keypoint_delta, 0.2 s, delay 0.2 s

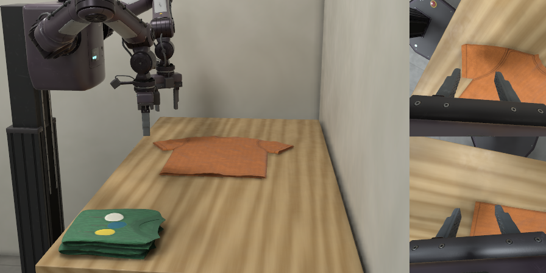R -185 443 1655, 0 100 1, -14 -1 99, 60. L -145 451 1992, 0 100 0, 92 0 39, 60. Base. Camera 1393, 0 27 96, 100 1 0

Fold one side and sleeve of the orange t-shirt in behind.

R497498505501500499501501499 L497500505502499499502500499 B498503499
